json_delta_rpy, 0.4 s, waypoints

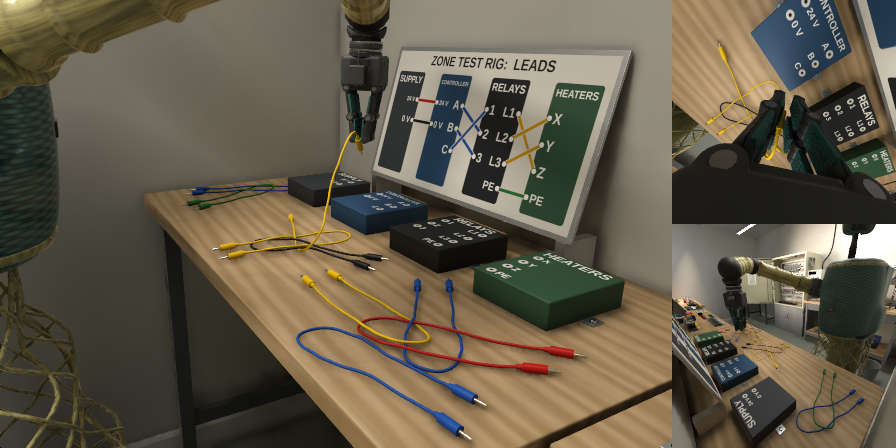R 743 -133 1058, -3 0 -100, 67 -74 -2, 11. Base. Camera 195 -1133 1230, 42 86 -30, 90 -44 0

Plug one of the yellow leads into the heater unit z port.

{"arm": {"position": {"x": 14.1, "y": -84.9, "z": 10.0}, "rotation": {"roll": -12.1, "pitch": 12.4, "yaw": -21.6}, "grip": 0.00}, "base": {"forward": 0.1, "left": 0.0, "turn_left": 0.0}}
